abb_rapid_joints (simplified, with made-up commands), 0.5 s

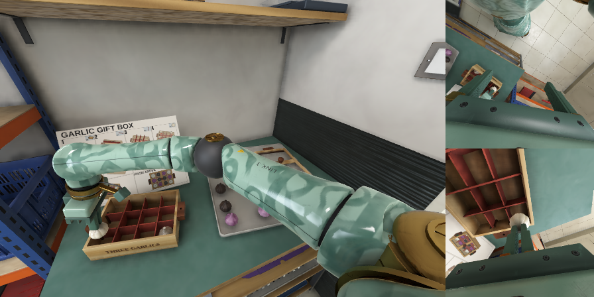R joints 96 5 -89 60 114 -90 23, 604 22 116, 10 18 -98, -86 51 0, 7. L joints 139 41 -77 117 -95 136 -144, 311 155 417, 0 0 -100, 0 100 0, 110. Torso joints 276. Base. Head -40 32. Camera 160 -58 533, 65 -55 -53, -65 -76 0
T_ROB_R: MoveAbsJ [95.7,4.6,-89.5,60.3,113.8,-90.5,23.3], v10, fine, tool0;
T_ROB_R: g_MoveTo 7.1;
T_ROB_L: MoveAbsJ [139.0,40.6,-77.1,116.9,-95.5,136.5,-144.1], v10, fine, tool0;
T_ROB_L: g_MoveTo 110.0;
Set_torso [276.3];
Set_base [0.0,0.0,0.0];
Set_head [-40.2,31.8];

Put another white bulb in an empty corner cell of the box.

T_ROB_R: MoveAbsJ [91.1,4.3,-90.3,59.4,108.3,-85.7,20.6], v100, fine, tool0;
T_ROB_R: g_MoveTo 0.0;
Set_base [0.0,0.1,0.0];
